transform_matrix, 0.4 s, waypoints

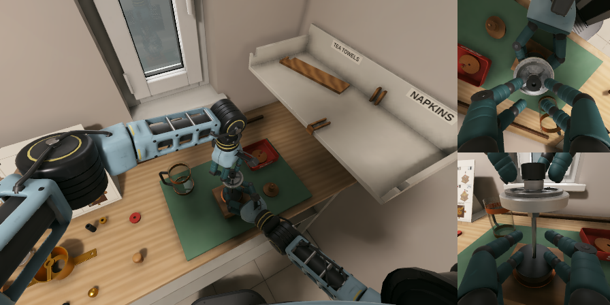R 452 -80 100, 85 49 -21, 50 -87 0, 31, tips 19 -23 131, 19 24 131, -19 24 131, -19 -24 131. L 470 -65 198, 1 1 -100, -72 69 0, 30, tips 18 23 131, 19 -23 131, -19 -19 130, -19 19 130. Base. Camera 122 -13 761, 59 -10 -80, -16 -99 0
right matrix: 0.178 0.498 0.849 0.452 0.102 -0.867 0.487 -0.080 0.979 0.000 -0.205 0.100; gripper: 0.031; thumb: 0.019 -0.023 0.131; index: 0.019 0.024 0.131; middle: -0.019 0.024 0.131; ring: -0.019 -0.024 0.131
left matrix: -0.690 -0.724 0.007 0.470 -0.724 0.690 0.006 -0.065 -0.010 -0.001 -1.000 0.198; gripper: 0.030; thumb: 0.018 0.023 0.131; index: 0.019 -0.023 0.131; middle: -0.019 -0.019 0.130; ring: -0.019 0.019 0.130
base: 0.000 0.000 0.000

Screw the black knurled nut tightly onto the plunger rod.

right matrix: 0.199 0.498 0.844 0.451 0.109 -0.867 0.486 -0.081 0.974 -0.005 -0.227 0.089; middle: -0.019 0.020 0.131; ring: -0.019 -0.021 0.131
left matrix: -0.130 -0.992 0.003 0.461 -0.991 0.130 0.011 -0.059 -0.011 -0.001 -1.000 0.197; gripper: 0.028; index: 0.019 -0.022 0.131; middle: -0.019 -0.022 0.131; ring: -0.019 0.022 0.131
